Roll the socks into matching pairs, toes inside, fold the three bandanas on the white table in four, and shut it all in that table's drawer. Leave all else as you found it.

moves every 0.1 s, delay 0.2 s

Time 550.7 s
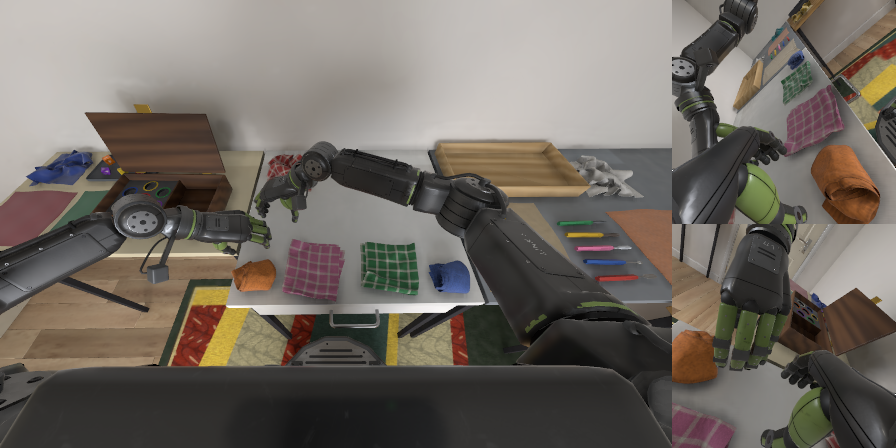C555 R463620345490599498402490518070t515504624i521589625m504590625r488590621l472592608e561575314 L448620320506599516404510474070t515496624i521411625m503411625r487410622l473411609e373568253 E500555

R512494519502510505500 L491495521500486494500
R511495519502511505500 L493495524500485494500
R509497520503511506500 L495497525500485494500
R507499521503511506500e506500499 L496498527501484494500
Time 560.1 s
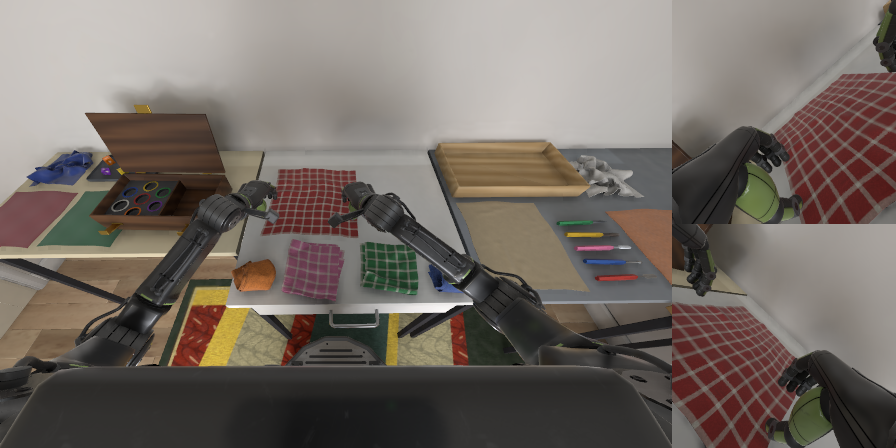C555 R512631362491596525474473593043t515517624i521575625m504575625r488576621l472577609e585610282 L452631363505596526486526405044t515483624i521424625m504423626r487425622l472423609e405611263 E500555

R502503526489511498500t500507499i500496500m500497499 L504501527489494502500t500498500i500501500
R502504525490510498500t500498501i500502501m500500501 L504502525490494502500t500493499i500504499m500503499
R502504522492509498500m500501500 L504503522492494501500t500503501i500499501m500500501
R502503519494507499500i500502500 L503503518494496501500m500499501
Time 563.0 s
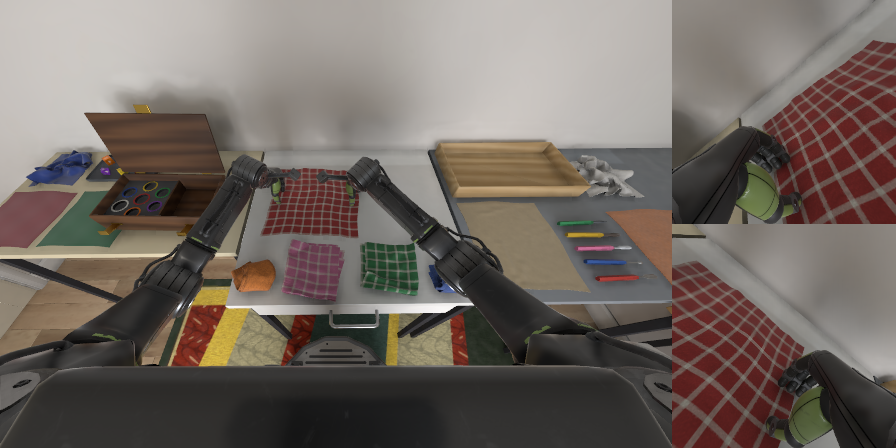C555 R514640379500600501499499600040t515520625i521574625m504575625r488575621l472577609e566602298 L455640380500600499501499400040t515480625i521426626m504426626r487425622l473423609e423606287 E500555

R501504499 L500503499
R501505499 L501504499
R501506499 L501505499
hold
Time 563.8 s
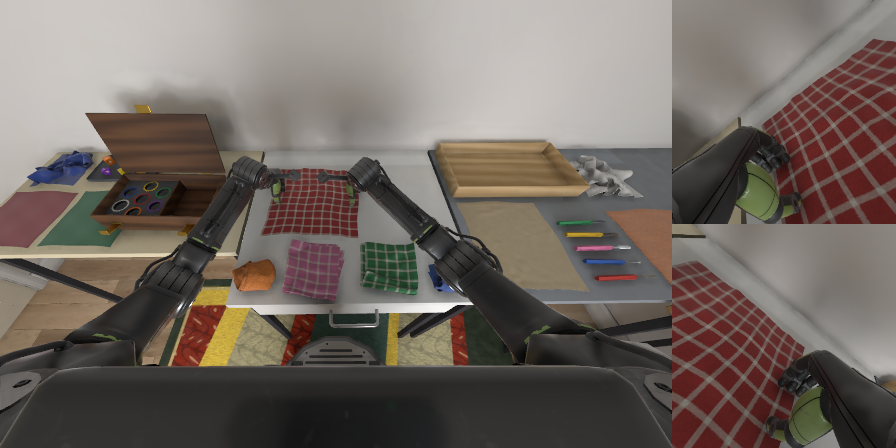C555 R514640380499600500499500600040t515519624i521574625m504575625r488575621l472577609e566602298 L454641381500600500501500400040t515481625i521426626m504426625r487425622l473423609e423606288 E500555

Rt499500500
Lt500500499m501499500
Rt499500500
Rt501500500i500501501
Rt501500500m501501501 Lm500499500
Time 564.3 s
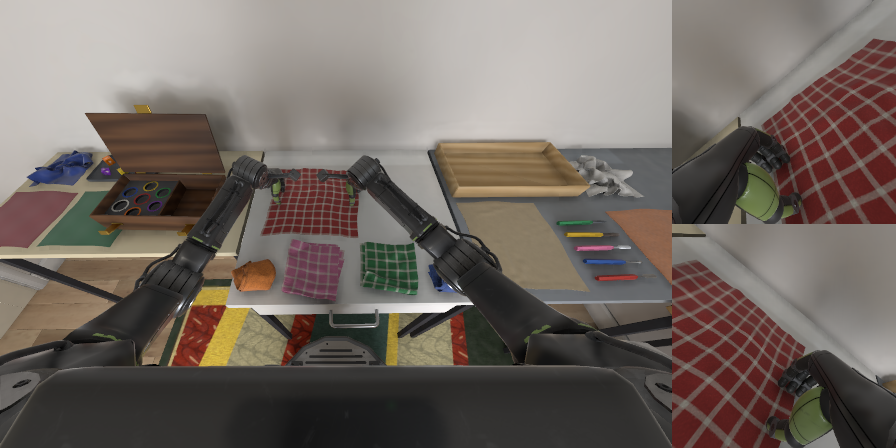C555 R514640380499600499499501600040t514519624i521574625m504574625r488575621l472577609e566602299 L454641381500600499501499400040t515481624i521426625m504426625r487425622l473423609e423606288 E500555

hold
R501506498t500505500i500495500m500495501r500496500l500496500 Lt500496500i500505500m499504500r500505500l500504500
Ri500494500m500495500 L501505499500500501500
Rt500505500i500494500m500495500r500496500l500496500 Lm500504500r500505500l500504500
Rt500505500i500494500m500495500r500496500l500495500 Lt500497500i500505500m500504500r500505500l500505500
Rt500504500i500494500m500495500r500496500l500495500 L500505498i500505500m500504500r500505500l500505500
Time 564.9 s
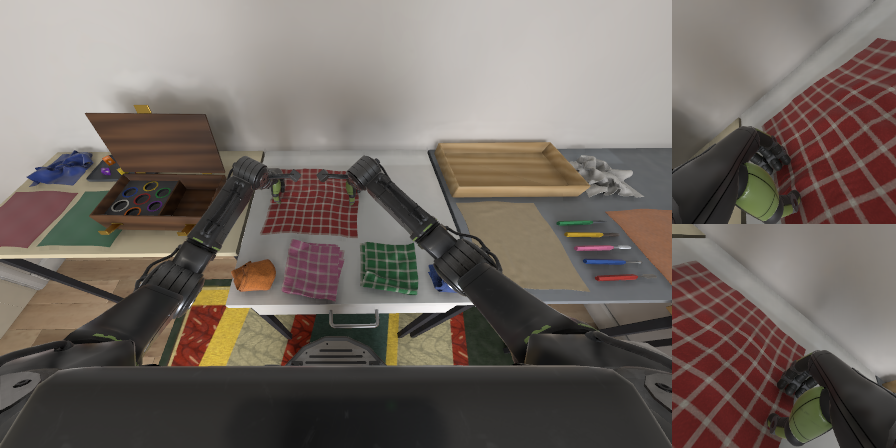C555 R514640380499600499499501600032t515523625i521570626m504569625r488572621l472574609e566602299 L455641381500600501501501400034t515478624i521430625m504429625r487429622l472427609e423606288 E500555

Rt500504500i500493500m500495500r500496500l500495500 Lm500504500r500505500l500505500
Rt500505500i500493500m500495500r500496500l500495500 Lt500497500i500505500m500504500r500505500l500505500
Rt500505500i500493500m500495500r500496500l500494500 Li500505500m500504500r500505500l500505500
R501506497499500499500t500505500i500493500m500495500r500496500l500494500 Lt500497500i500505500m500504500r500505500l500505500
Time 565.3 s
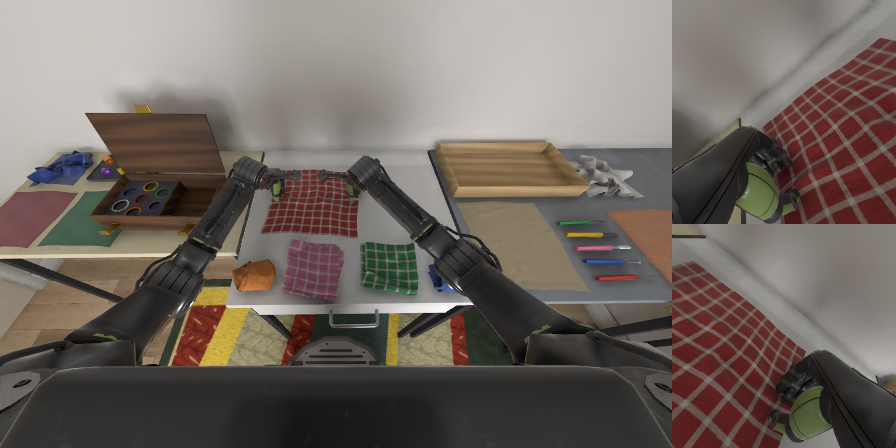C555 R514640380499600499499501600021t515528625i521564626m504564625r488567621l472568609e566602299 L455641381500600500501500400027t515476624i521434625m504434625r487435622l472432609e423606288 E500555

Rt500505500i500493500m500495500r500496500l500494500 Lt500496500i500505500m500504500r500505500l500506500
Rt499505500i500493500m500495500r500496500l501494500 Li500505500m500504500r500505500l500506500
R501506498t499505500i500493499m500495500r500496500l501494500 Lt500496500i500505500m500504500r500505500l500506500
Rt500505500i500493498m500495500r500496500l500494500 Lt500496500i500505500m500504500r500505500l500506500
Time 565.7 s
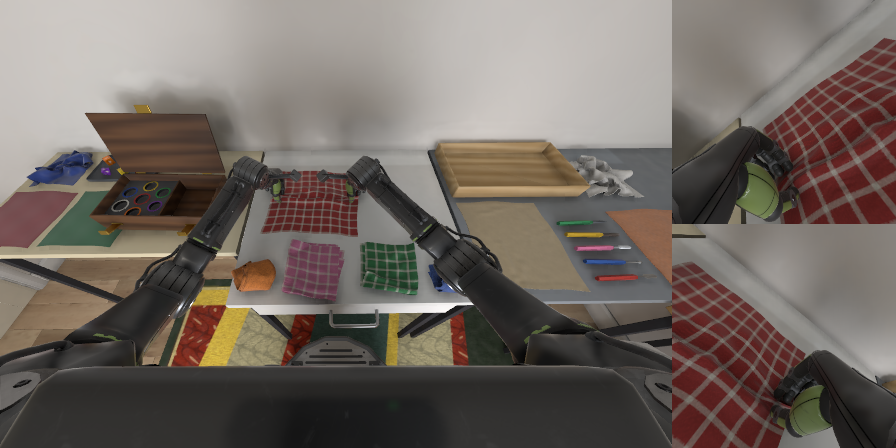C555 R514640380499600500499500600008t516534625i521555626m504558625r488562621l472561610e566602299 L455641381500600500501500400019t515473624i521440625m504439625r487441622l472439609e423606288 E500555

Rt500505500i500495498m500495500r500496500l500494500 Lt500496500i500505500m500504500r500505500l500506500
Rt500506500i500496499m500495500r500496500l500494500 Lt500496500i500505500m500504500r500506500l501506500
Rt500501499m500495500r500496500l500495500 Lt500496500i500505500m500504500r500506500l501505500
Rt501506498i499498499m500499499r500491500 Lt500495500i500505499m500504500
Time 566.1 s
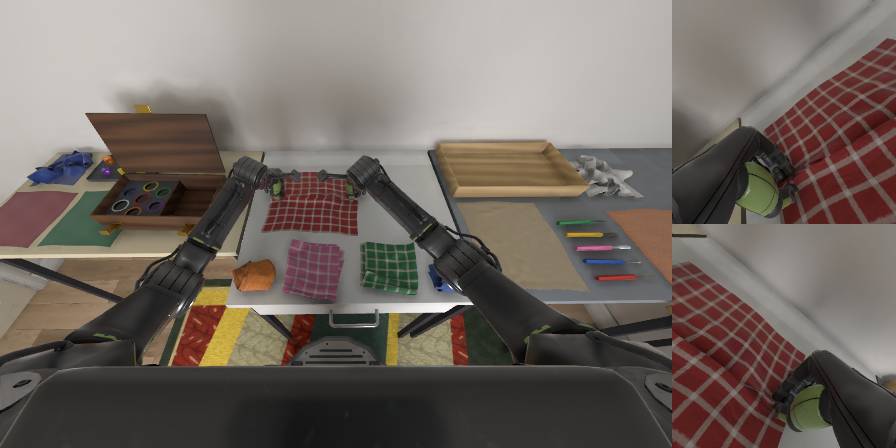C555 R514640380499600499499501600000t515537625i521551625m504552625r488557621l472553610e566602299 L455641381500600500501500400009t515469624i521446625m504444625r487447622l472447610e423606288 E500555

R502506499t501514496i499493498m500497499r500491500 Lt500495500i500505499m500504500
Rt502521494i499491497m500497498 Lt500494500m500505500
R502505499t502523492i499490496m500496498 Lt500494500m500505500
Lt500497499i500502499m500501500
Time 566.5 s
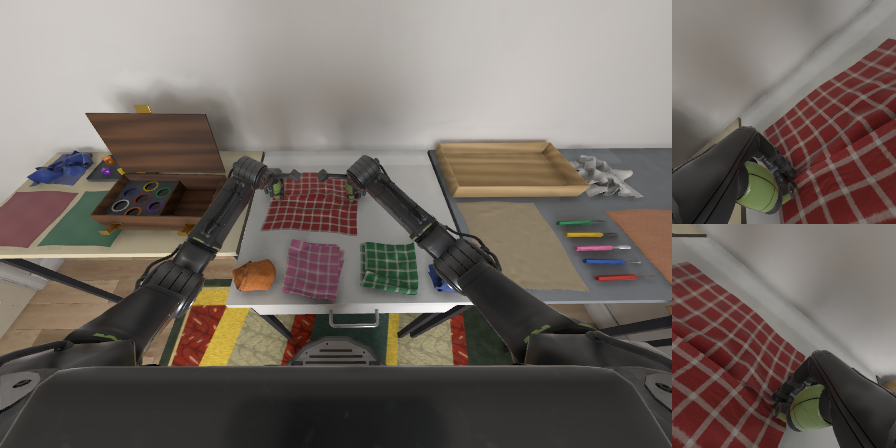C555 R514640380499600499499501600000t515538625i521550626m504550625r488548622l472549610e565602299 L455641381500600500501500400002t515466624i521450626m504449625r487453622l473451610e423606288 E500555

Ri498489496m501495498 Lt501490497i499506498m500501499
Lt502483494i499510496m500503498
Ri499489496 Lt502478493i498511496m501505498
Rm500495497
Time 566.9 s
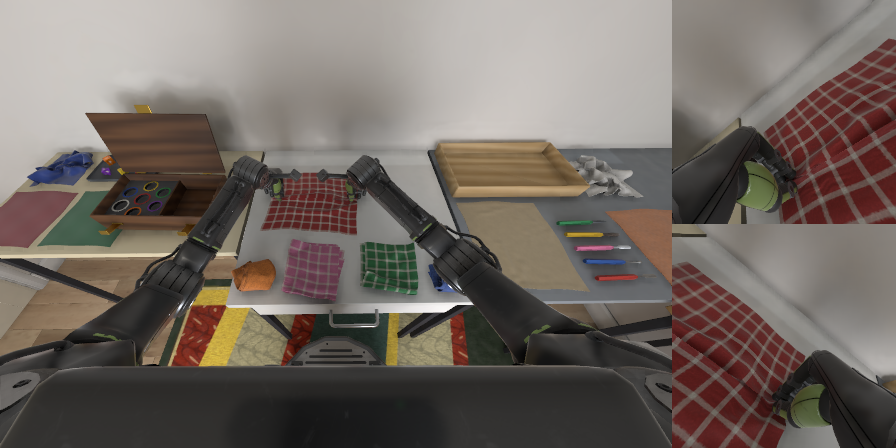C555 R514640380499600499499501600000t514540625i521551626m504550626r488546621l472549610e565602299 L455641381500600500501500400000t515466625i521452625m504451625r487453622l473451610e423606288 E500555

L500505498
hold
Lm500504498
hold
R501504499 L499504498
R501502499501500499500 L499501498500501500500
R501499499 L499498498
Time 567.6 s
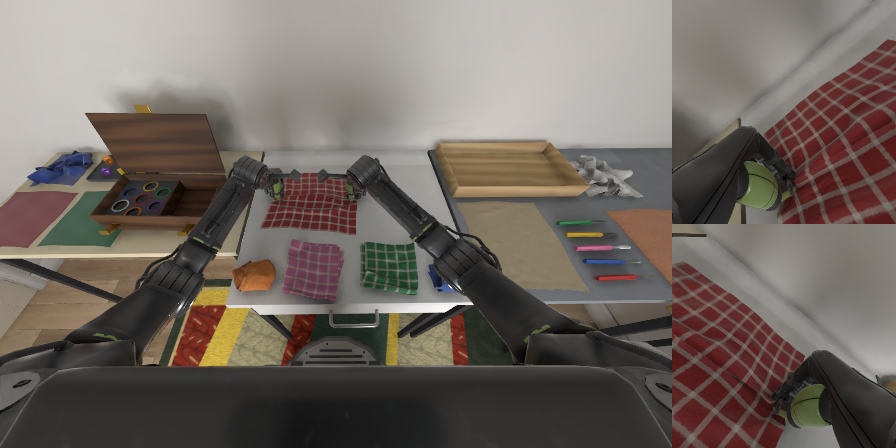C555 R514640380499600499499501600000t515540625i522550626m504550625r488546621l472549610e565602299 L455641381500600500501500400000t514464625i520451625m504452625r487453622l473451610e423606288 E500555

R501496499 L499495499
R501492499 L500490499
R501488498 L500486499
R501485498 L500484499
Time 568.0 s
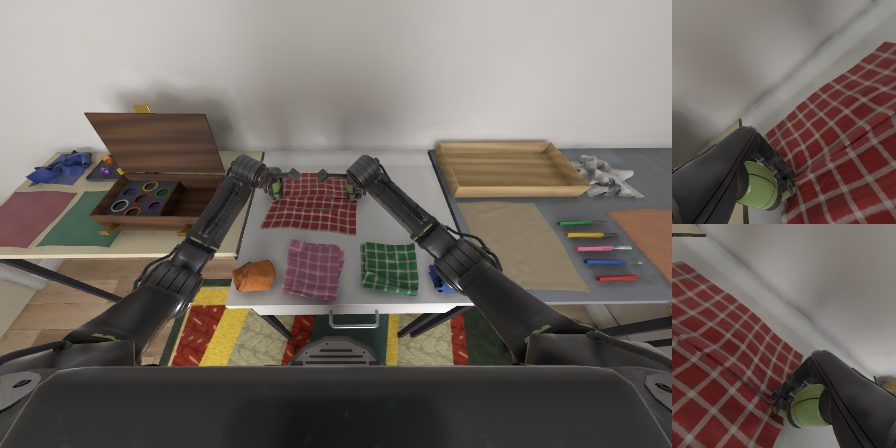C555 R514639379500600499499501600000t515540625i522550626m504550625r488546621l472549610e566602298 L454639380500600500500500400000t514464625i520451625m504452625r487453622l473451610e423606287 E500555

R500484499 L500484499
R501488500 L500488499
L500494499
hold
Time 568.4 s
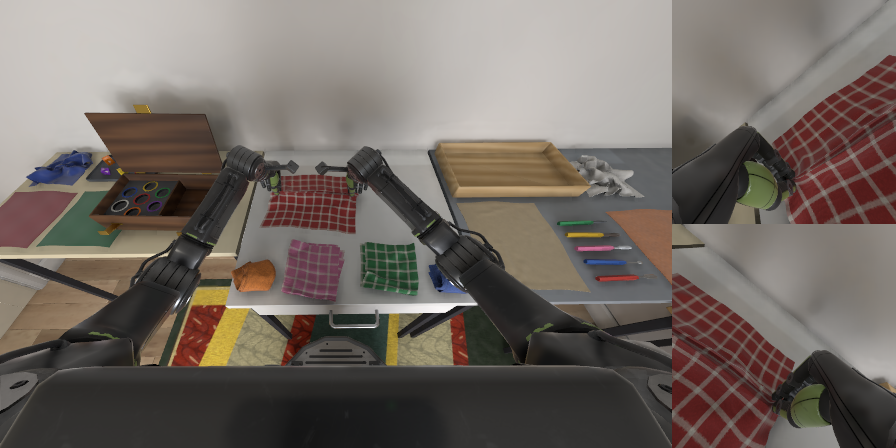C555 R514632379500600500499500600000t515540625i522550626m504550625r488546621l472549610e566600299 L454632380500600500500500400000t514464625i520451625m504451625r487453622l473451610e422604289 E500555

hold
R500500499
R500498499 L500499499
R500492500501500500500 L501493500
R501486502502500500500 L502486500501499500500
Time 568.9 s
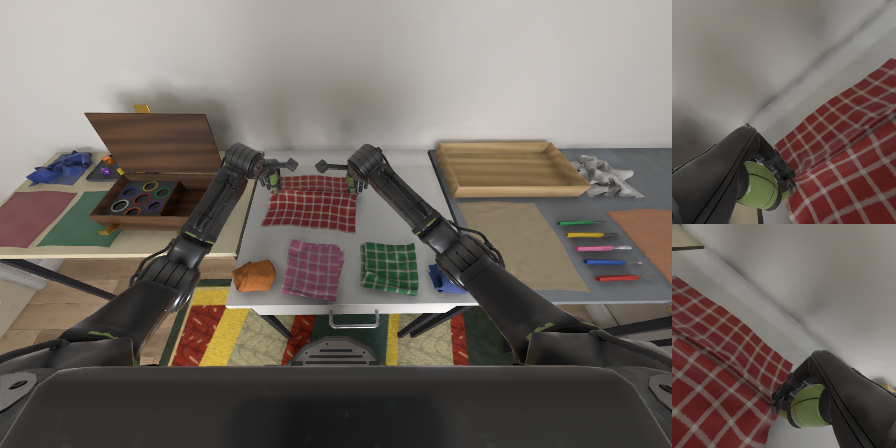C555 R514632379500600499499501600000t515540625i522550626m504550625r488546621l472549610e566600300 L454631380500600500500500400000t514464625i520451625m504451625r487453622l473451610e422604289 E500555

R502482503502500500500 L503482501502499500500
R503481504502501500500 L503481502502500500500
R503479505503500500500 L504479503502500500500
R504477506503500500500 L506477504503500499500
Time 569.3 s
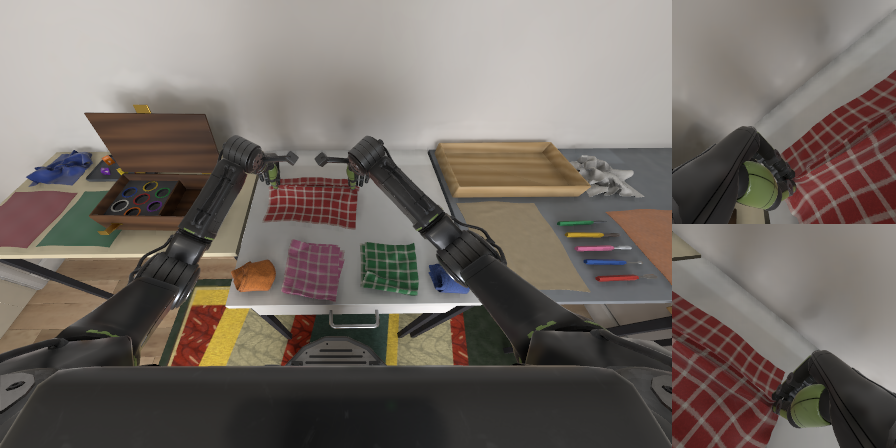C555 R514625381500600502499498600000t515540625i522550626m504550625r488546621l472549610e567598301 L455625381500600502501502400000t514464625i520451625m504451625r487453622l473451610e422603290 E500555

R507475508503500500500 L509474507503500500500
R511474510503500500500 L511473510503500500500
R515474512504500500500 L514475512504500500500
R517477514504500500500 L515478514504500500500
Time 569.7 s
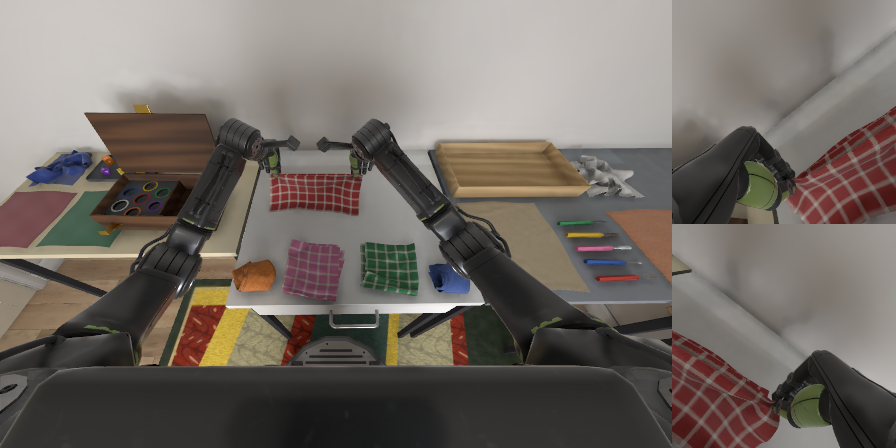C555 R516615384500600506499494600000t514540625i522550626m504550625r488546621l472549610e567595304 L458615384500600506501506400000t514464625i520451625m504451625r487453622l473451610e423599294 E500555

R516482515504500500500 L517482516504500500500
R516487516504500500500 L516486517505500500500
R515491517505500500500 L515491517505500500500
R515493517505500500500 L514493517505500500500
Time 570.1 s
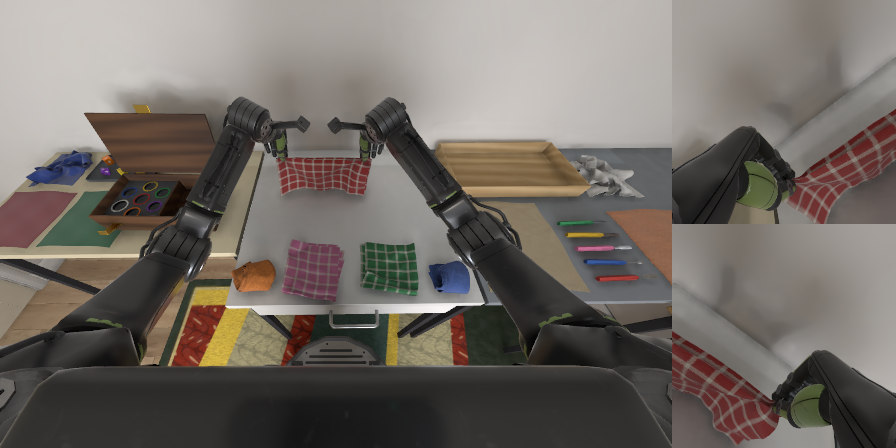C555 R523606391500599512499488599000t514540625i522550626m504550625r488546621l472549610e570590306 L464606391500599511501511401000t514464625i520451625m504451625r487453622l473451610e429594300 E500555

R514495516505500500500e505492504 L513495516504500500500
R512497515504500500500e504491504 L512496515504500500500
R511498514503500500500 L511498514504500500500
R509499512503500500500 L509499512
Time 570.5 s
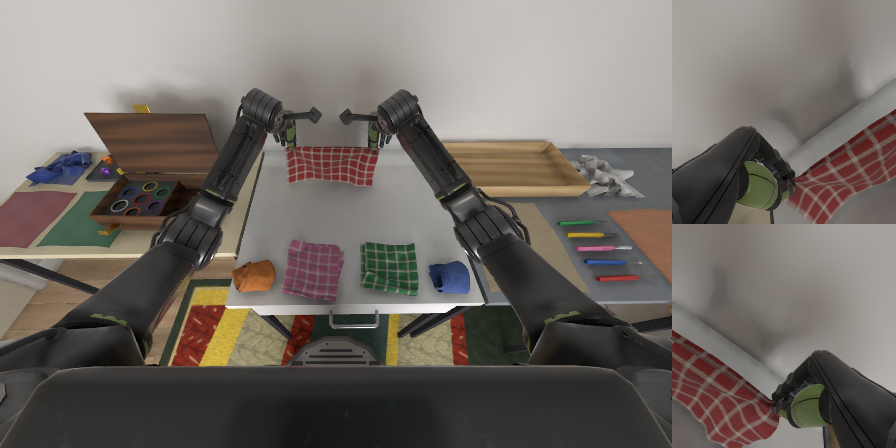C555 R529603399500598518499482598000t514540625i522550626m504550625r488546621l472549610e572587307 L470603399500599517501517402000t514464625i520451625m504451625r487453622l473451610e434590304 E500555

R506500506 L504501506
L501500501501500500500
hold
hold
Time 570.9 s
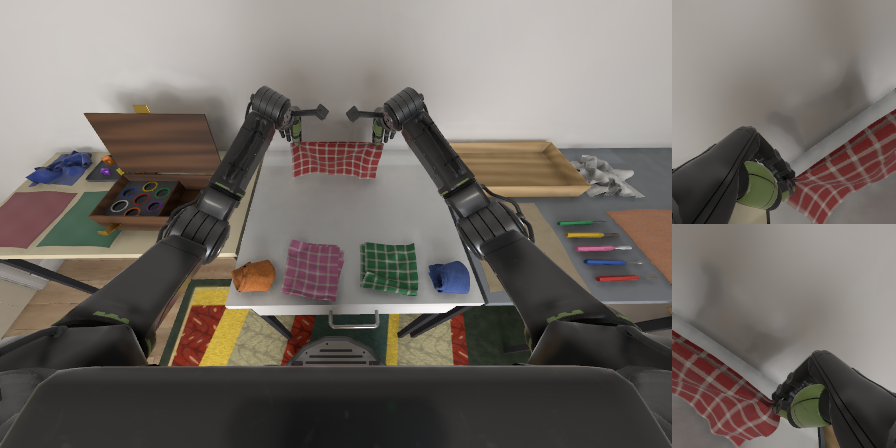C555 R532602403500598521499479598000t514540625i522550626m504550625r488546621l472549610e573585308 L473603403500598520501520402000t514464625i520451625m504451625r487453622l473451610e438588306 E500555

hold
hold
R499501499
hold
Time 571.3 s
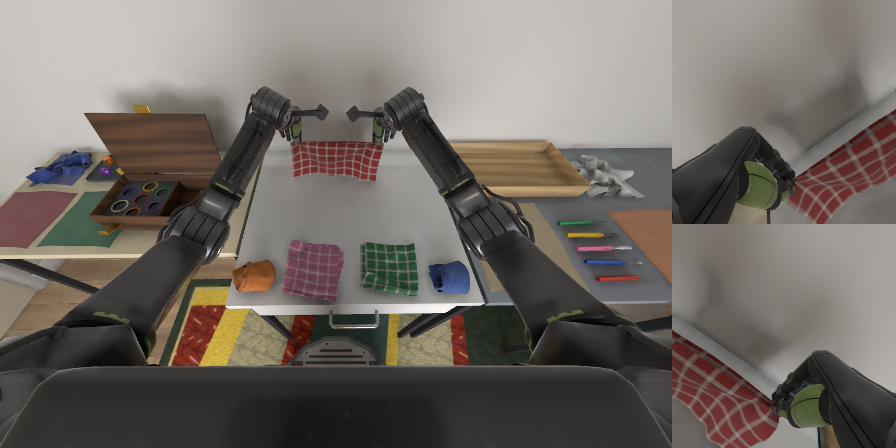C555 R532602403500598521499479598000t514540625i522550626m504550625r488546621l472549610e573585308 L473602403500598521501521402000t514464625i520451625m504451625r487453622l473451610e438588306 E500555

R499500498
hold
hold
hold
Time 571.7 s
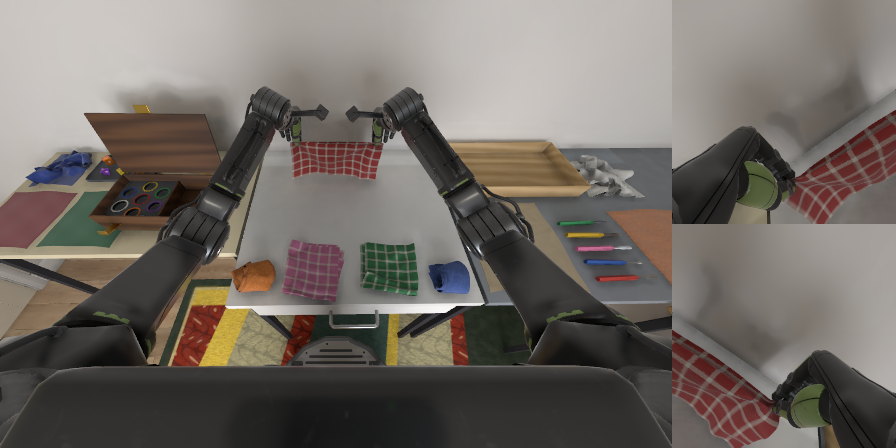C555 R532602403500598521499479598000t514540625i522550626m504550625r488546621l472549610e573585308 L473602403500598521501521402000t514464625i520451625m504451625r487453622l473451610e438588306 E500555

hold
hold
hold
hold
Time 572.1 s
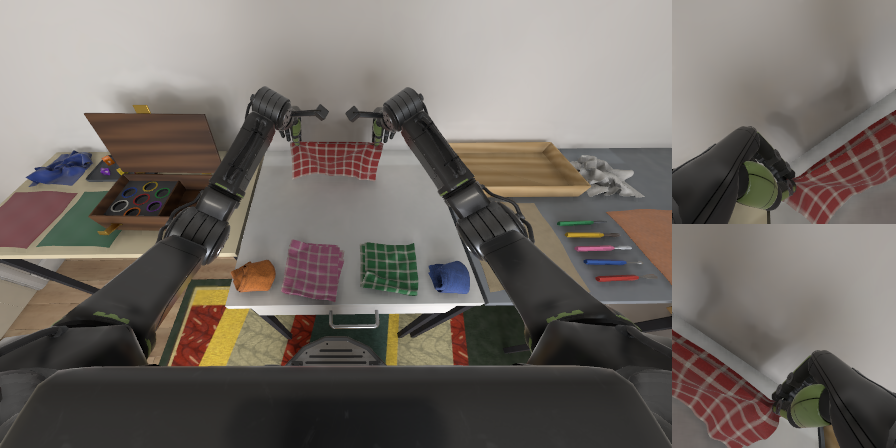C555 R532602403500598521499479598000t514540625i522550626m504550625r488546621l472549610e573585308 L473602403500598521501521402000t514464625i520451625m504451625r487453622l473451610e438588306 E500555

hold
R500502494501500501500 L500505493501500500500
R500504488 L500510487502500500500
R500505484502500500500 L500513483502500500500
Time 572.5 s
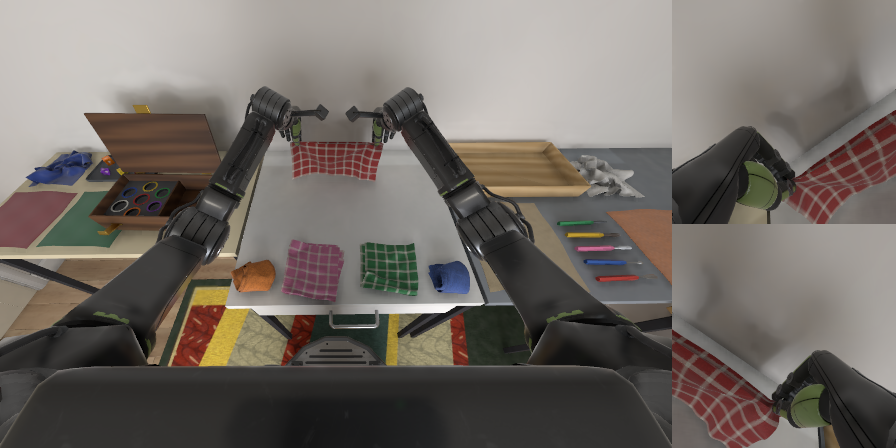C555 R532602403500598521499479598000t514540625i522550626m504550625r488546621l472549610e573585308 L473602403500598521501521402000t514464625i520451625m504451625r487453622l473451610e438588306 E500555

R500505483 L500512481502500500500e486512490
R500508480502500500500 L500512479503500500500e484512489
R499510476503500500500 L500512476503500500500
R500511472503500500500 L500512472503500500500
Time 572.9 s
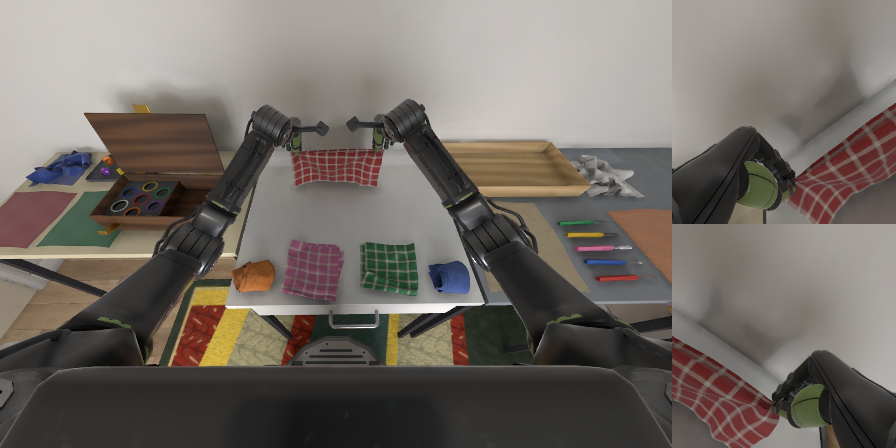C555 R532604397500597524499476597000t514540625i522550626m504550625r488546621l472549610e576590305 L473607396500597524501524403000t514464625i520451625m504451625r487453622l473451610e434594302 E500555

R500512470503500500500 L500512469503500501500
R500514468503500500500 L500513468503500501500
R499515468504500500500 L500514469503500500500
R499516469504500500500e514514479 L500515469503500500500
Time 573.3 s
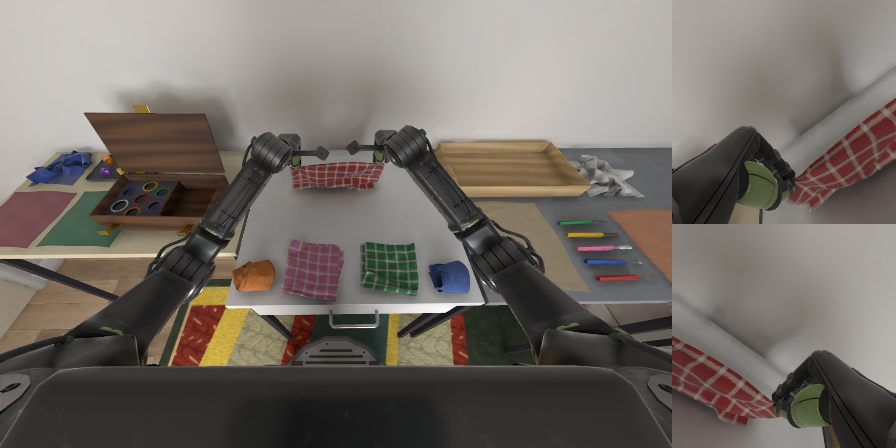C555 R532609385499596529500471596000t514540625i522550626m504550625r488546621l472549610e582597297 L473612385499596529501529404000t514464625i520451625m504451625r487453622l473451610e428602294 E500555

R500516471503500500500 L500514470503500500500
R500515473503500500500 L500514473503500500500
R500515475503500500500 L500514476503500500500
R499515478502500500500 L501513479503500500500
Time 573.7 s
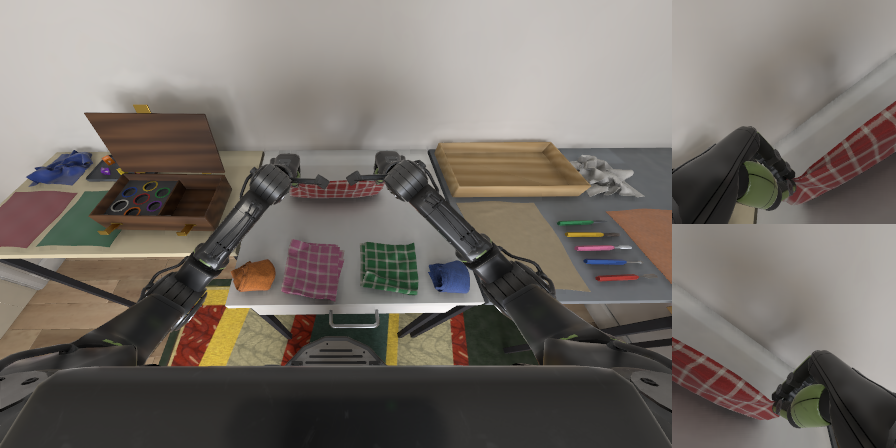C555 R532615373499594534500466594000t514540625i522550626m504550625r488546621l472549610e588604288 L473617372499594534501534406000t514464625i520451625m504451625r487453622l473451610e424610283 E500555

R500514481502500500500 L500512481502500500500e492506484
R500513484502500499500 L500512483502500500500
R500511486502500499500 L500510486502500500500
R500506491 L500507491
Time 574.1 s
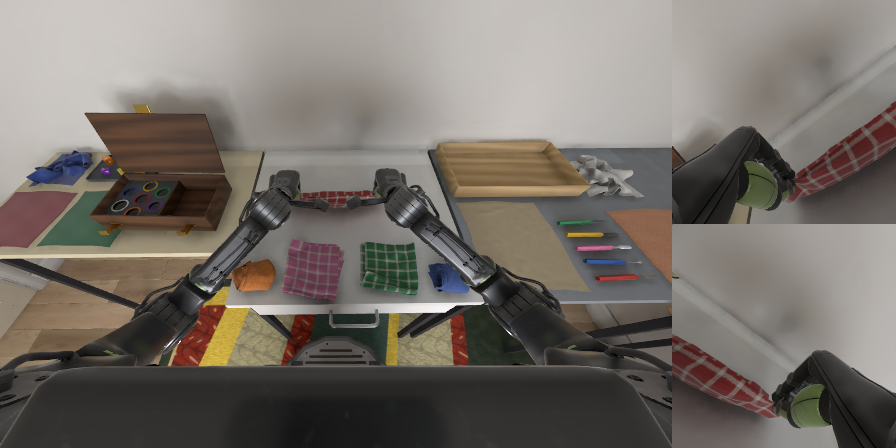C555 R532621364499593538500462593000t514540625i522550626m504550625r488546621l472549610e591609279 L473623364499593538501538407000t514464625i520451625m504451625r487453622l473451610e421614274 E500555

hold
hold
hold
R499501499
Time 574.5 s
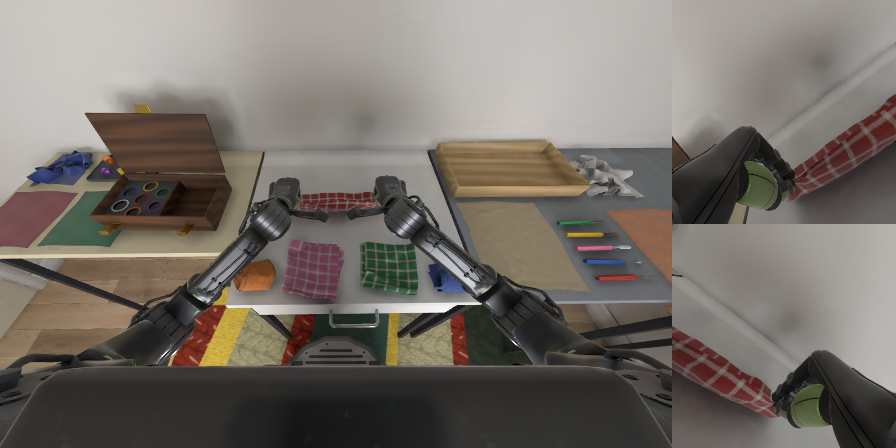C555 R532623362500592539500461592000t514540625i522550626m504550625r488546621l472549610e592611276 L473625361500592539501539408000t514464625i520451625m504451625r487453622l473451610e419616271 E500555

hold
R500501499
hold
hold
hold
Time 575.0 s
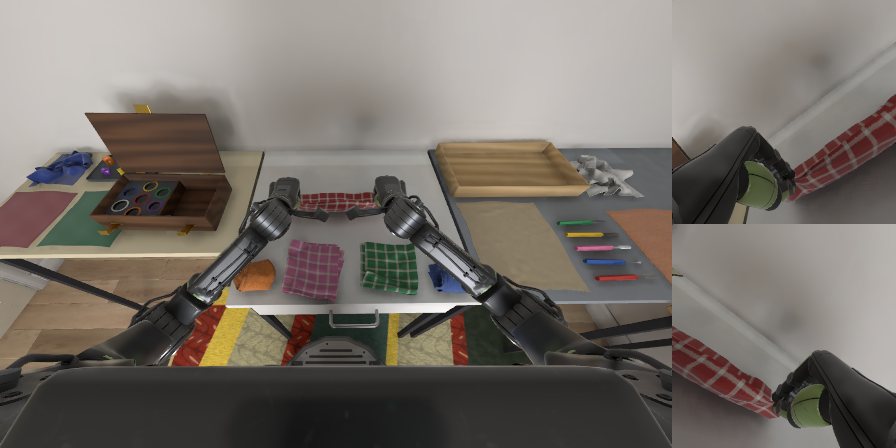C555 R532623362500592539500461592000t514540625i522550626m504550625r488546621l472549610e592611276 L473625361500592539501539408000t514464625i520451625m504451625r487453622l473451610e419616271 E500555

R500505495501500500500 L500504495
R500509490 L500508490501501500500
R500512486501500500500 L500511486
R499514484 L500513484501500500500
R499518483502499500500 L500515483502500500500
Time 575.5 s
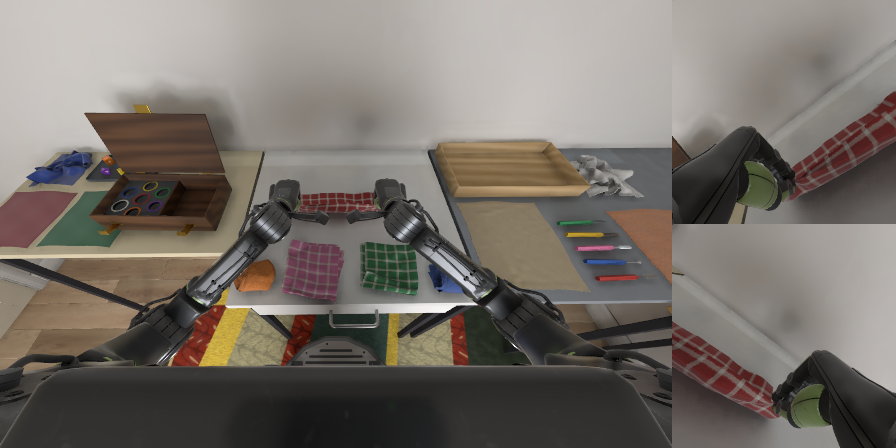C555 R532625360500592539500461592000t514540625i522550626m504550625r488546621l472549610e592612274 L473626359500592539501539408000t514464625i520451625m504451625r487453622l473451610e419616268 E500555

R500520482 L500517483
R500519483502500500500 L500517483501500500500
R500517484e504503486 L500516485501500500500
R500514486e505501489 L500513486501500500500
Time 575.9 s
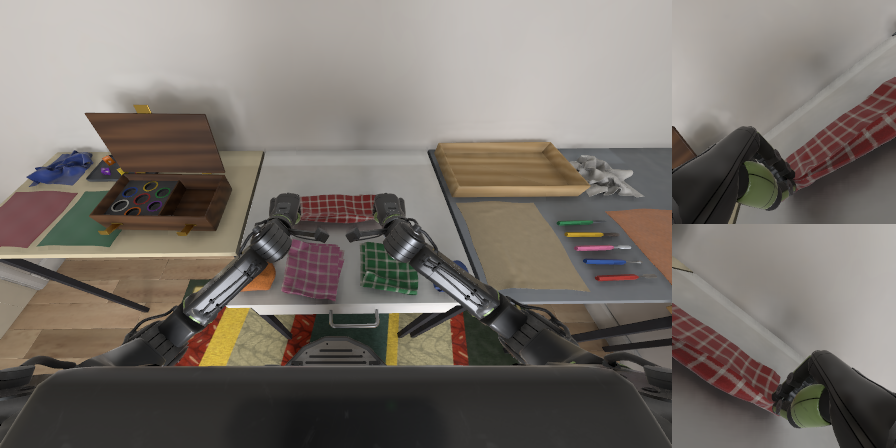C555 R532632353499591541499459591000t514540625i522550626m504550625r488546621l472549610e594614266 L473632353500591541501541409000t514464625i520451625m504451625r487453622l473451610e417619261 E500555

R500510489 L500510488
R500506493 L500506493
hold
hold
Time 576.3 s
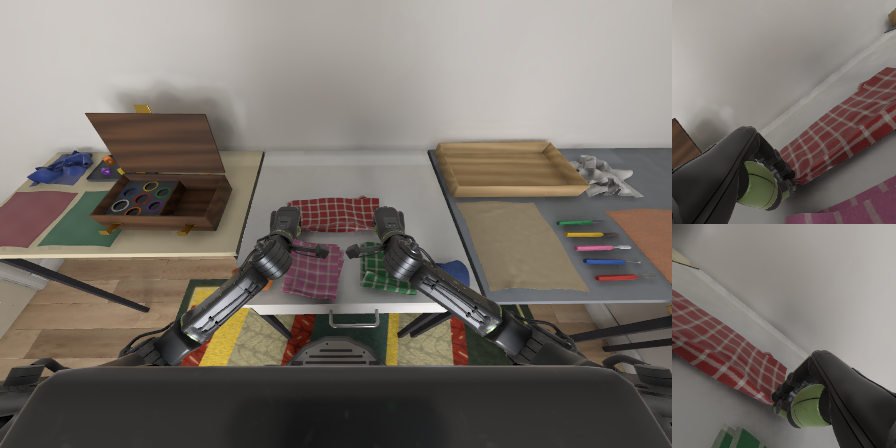C555 R532637348499591542499458591000t514540625i522550626m504550625r488546621l472549610e596615261 L473638347500591542501542409000t514464625i520451625m504451625r487453622l473451610e416620255 E500555

hold
hold
hold
R500501500
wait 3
R500502498498500500500t502518493i498492497m500497498r499503501l500502500 L500502497498500500500t503483494i500508497m500502498r500498500l499498500
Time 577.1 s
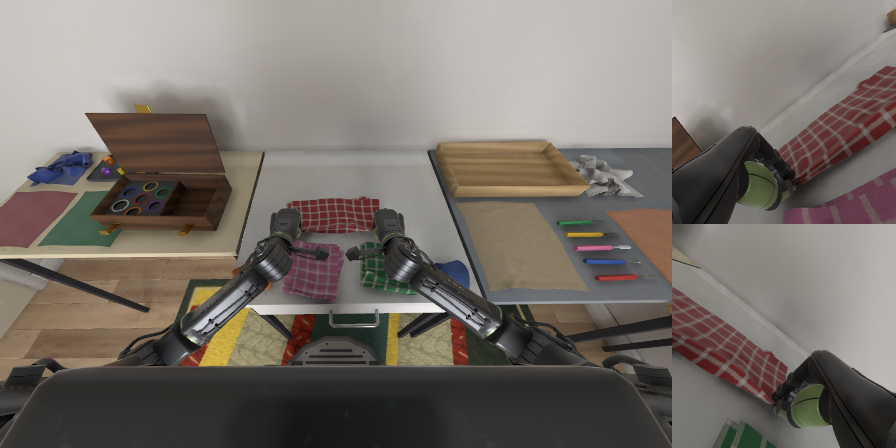C555 R532638347499591542499458591000t514540625i522550626m504550625r488546621l472549610e596616261 L473638346500591542501542409000t514464625i520451625m504451625r487453622l473451610e416620254 E500555

R500503496495500500500t501503497i499504500m500507500r499507500l499509501 L500503495495500500500t502495498i502494502m500492500r499489501l498490501e497497505
R500502496493500500500t501488499i499517500m500514500r499517501l499520501 L500502495493500500500t501509500i501482501m500479502r499477502l498477501
R500501497492500500500t501482499i500520500m501517500r500519500l500522500 L499501497492500500500t501515500i501478500m500484500r499476501l500479500
R500501497492500500500t501481501i500518500l501515499 L500501498492500500500t500517501i500482499m500488500r501485499l501489499
R500500496492500500500i500510499m500510500r501509499l502506499 L500501497492500500500t500509500m500493499r501495498l502494499
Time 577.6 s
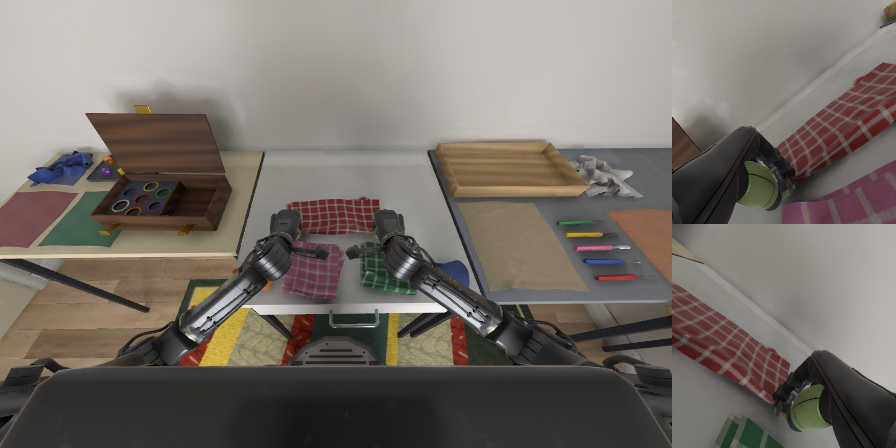C555 R532639346500593536499464593001t514539624i521554627m504556625r487554622l471558611e596615262 L473639345500593536501536407003t515462624i521446627m504443626r487442623l471441611e416620256 E500555

R500500495492500500500t500492500r500506500l501503499 L500500495492500500500t500505500l501497499
R500500495492500500500t500493500 L500499494492500500500
R500499494492500500500t500495500 L500498494492500500500
R499497493493500500500t500500501r500501500 L500497494493500500500t499500500
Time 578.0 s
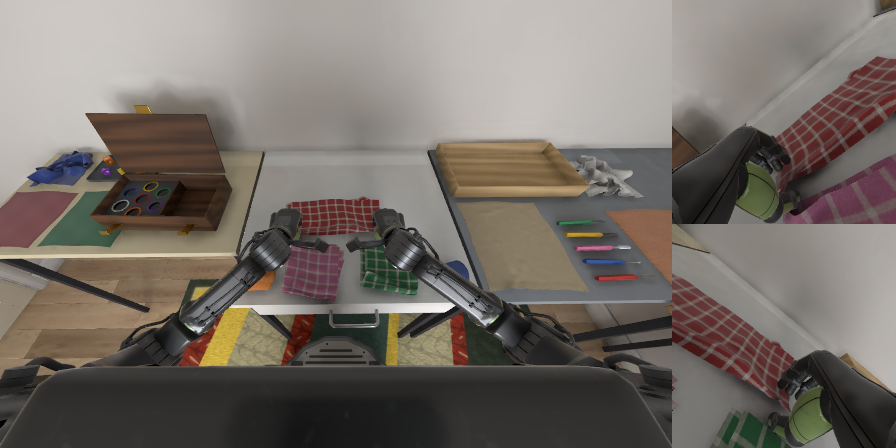C555 R532638344500597525499475597033t515523624i521571626m504571625r488570621l473573610e595614265 L473639343500597525501525403034t515478624i521428626m504429625r487428622l472427610e416619259 E500555

R499496493494500500500t500502500 L500497493494500500500t500499500
R500495493494500500500t500503500 L500496493494500500500
R500494492495500500500 L500494492495500500500
R500492492496500500500 L500492492495500500500
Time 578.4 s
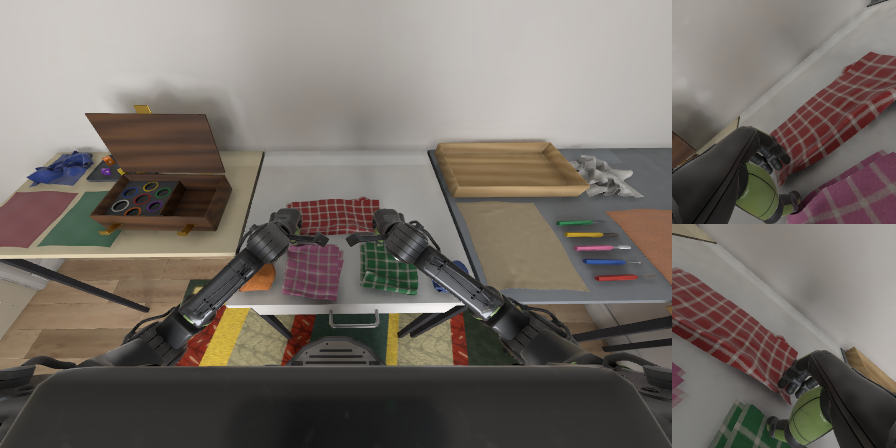C555 R532637341500599514499486599037t515520624i521572625m504572625r487572622l473574609e594614267 L473638340500599515501515401036t515479624i521428626m504428625r487428622l472426609e417619262 E500555

R500490494496500500500 L500490494496500500500
R500489496496500500500 L500490496496500501500
R500494498497500500500 L500493498
L500498499499500500500
